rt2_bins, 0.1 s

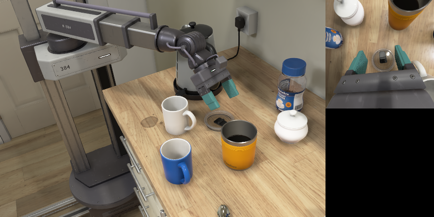R 669 340 1012, 63 18 -76, 28 -96 0, 70. Camera 1360 -75 1595, -76 25 -60, 39 91 -12

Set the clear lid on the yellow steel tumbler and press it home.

0 128 128 124 129 126 128 65
